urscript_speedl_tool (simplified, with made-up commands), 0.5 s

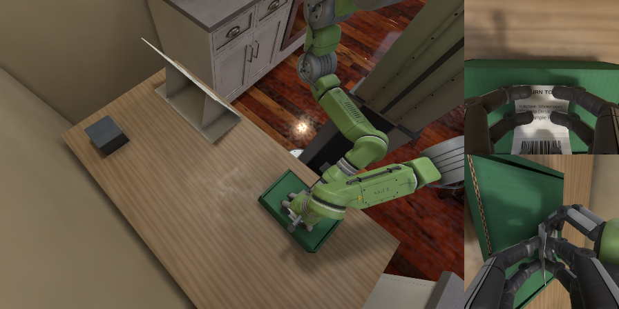R 282 713 151, -52 71 -48, -52 -70 -48, 0, tips 18 -6 146, 18 7 146, -18 6 146, -18 -7 146. L 237 750 111, -2 100 3, -67 -3 74, 24, tips 19 20 131, 18 -20 130, -18 -18 129, -18 19 130. Base. Camera 1625, 2 91 41, 100 -2 0

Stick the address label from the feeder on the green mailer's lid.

right: speedl(in_tool([-0.001, -0.001, -0.001, 0.00, 0.00, 0.00]), a=5)
right: rq_move(214)
right: set_thumb([0.000, -0.030, -0.001])
right: set_index([0.000, 0.026, 0.001])
right: set_middle([0.000, 0.025, 0.001])
right: set_ring([0.000, -0.029, -0.001])
left: speedl(in_tool([0.000, 0.000, 0.000, 0.00, 0.00, 0.00]), a=5)
left: rq_move(207)
left: set_thumb([0.000, 0.000, 0.000])
left: set_index([0.000, 0.000, 0.000])
left: set_middle([0.000, -0.006, 0.001])
left: set_ring([0.000, 0.000, 0.000])
set_base([0.000, 0.000, 0.000])
